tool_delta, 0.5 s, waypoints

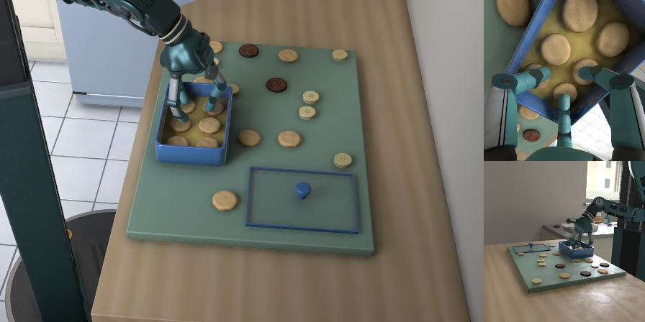R -61 861 980, 9 99 -12, -100 8 -6, 46, tips 0 -32 153, 27 16 153, -26 15 152. Base. Camera 1829, 3 72 70, 100 -4 0

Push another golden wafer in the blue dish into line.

R497501501500499500501i500500500m498501502 B500500500
